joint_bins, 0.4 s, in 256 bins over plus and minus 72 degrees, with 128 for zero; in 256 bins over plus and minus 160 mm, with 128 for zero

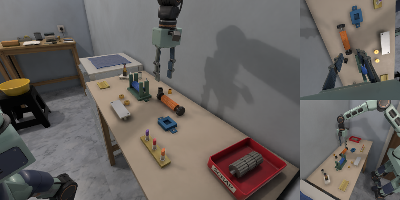R joints 35 44 34 78 -25 66 -67, 594 -142 151, 0 1 -100, -93 37 0, 53. Torso joints 370. Base. Camera 94 -440 388, 68 50 -54, 60 -80 1

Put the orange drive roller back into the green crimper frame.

131 137 124 128 125 119 124 99 128 128 128 128
